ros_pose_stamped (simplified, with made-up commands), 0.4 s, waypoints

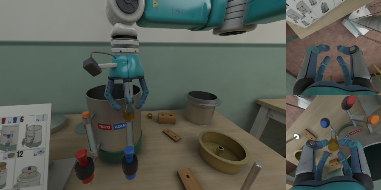R 397 -144 269, 0 1 -100, 95 -30 0, 37, tips 0 -25 123, 25 0 123, 0 25 123, -25 0 123. L 354 352 331, 0 -1 -100, -10 -100 1, 30, tips 0 22 123, 22 0 123, 0 -22 123, -22 0 123. Base. Camera 156 -48 395, 80 -48 -35, -51 -86 0
right_pose: {position: {x: 0.3966, y: -0.1443, z: 0.2690}, orientation: {x: -0.807, y: -0.591, z: -0.001, w: 0.003}}
right_gripper: {position: 0.0369}
right_thumb: {thumb_x: 0.0000, thumb_y: -0.0250, thumb_z: 0.1232}
right_index: {index_x: 0.0249, index_y: 0.0000, index_z: 0.1229}
right_middle: {middle_x: 0.0000, middle_y: 0.0253, middle_z: 0.1233}
right_ring: {ring_x: -0.0250, ring_y: 0.0000, ring_z: 0.1232}
left_pose: {position: {x: 0.3537, y: 0.3521, z: 0.3315}, orientation: {x: 0.999, y: -0.049, z: -0.002, w: 0.003}}
left_gripper: {position: 0.0300}
left_thumb: {thumb_x: 0.0000, thumb_y: 0.0217, thumb_z: 0.1232}
left_index: {index_x: 0.0216, index_y: 0.0000, index_z: 0.1231}
left_middle: {middle_x: 0.0000, middle_y: -0.0217, middle_z: 0.1227}
left_ring: {ring_x: -0.0218, ring_y: 0.0000, ring_z: 0.1227}
base: {forward: 0.0000, left: 0.0000, turn_left: 0.000}

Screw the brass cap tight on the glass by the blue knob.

right_pose: {position: {x: 0.3970, y: -0.1441, z: 0.2617}, orientation: {x: -0.620, y: -0.785, z: 0.000, w: 0.003}}
right_gripper: {position: 0.0367}
right_thumb: {thumb_x: 0.0000, thumb_y: -0.0251, thumb_z: 0.1231}
right_index: {index_x: 0.0250, index_y: 0.0000, index_z: 0.1229}
right_middle: {middle_x: 0.0000, middle_y: 0.0248, middle_z: 0.1233}
right_ring: {ring_x: -0.0253, ring_y: 0.0000, ring_z: 0.1232}
left_pose: {position: {x: 0.3538, y: 0.3524, z: 0.3318}, orientation: {x: 0.999, y: -0.049, z: -0.002, w: 0.003}}
left_gripper: {position: 0.0304}
left_thumb: {thumb_x: 0.0000, thumb_y: 0.0222, thumb_z: 0.1227}
left_index: {index_x: 0.0217, index_y: 0.0000, index_z: 0.1231}
left_ring: {ring_x: -0.0217, ring_y: 0.0000, ring_z: 0.1228}
